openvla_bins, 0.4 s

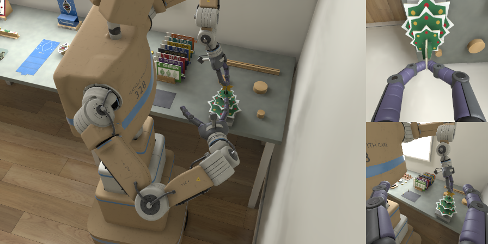R 74 -55 1216, -19 -71 68, 98 -19 8, 126, tips 0 -74 146, 0 74 147. L 184 -169 1540, 39 70 60, 33 -71 62, 0, tips 0 7 145, 0 -7 146. Base. Camera 1293, 0 -64 -77

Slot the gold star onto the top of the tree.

128 128 128 128 128 128 255 128 128 128 128 128 128 128 128 128 128 128 128 10 128 141 133 128 110 135 128 128 128
